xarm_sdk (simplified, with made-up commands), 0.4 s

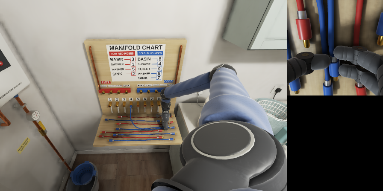R 497 -799 9, -10 0 -100, 63 -77 -7, 8, tips 0 -19 159, 15 7 161, -15 17 160. Base. Head -48 37. Camera 113 -76 968, 53 -59 -60, -74 -67 0
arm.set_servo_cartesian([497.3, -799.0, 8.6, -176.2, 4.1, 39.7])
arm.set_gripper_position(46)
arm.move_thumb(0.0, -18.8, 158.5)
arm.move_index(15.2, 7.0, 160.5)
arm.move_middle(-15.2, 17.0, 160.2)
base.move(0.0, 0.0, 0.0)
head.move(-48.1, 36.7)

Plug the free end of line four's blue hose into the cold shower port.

arm.set_servo_cartesian([498.1, -800.2, 29.5, -176.1, 4.1, 40.3])
arm.set_gripper_position(0)
arm.move_thumb(0.0, -6.6, 152.7)
arm.move_index(15.2, -3.6, 154.3)
arm.move_middle(-15.2, 6.0, 155.3)
base.move(0.1, -0.1, 0.0)
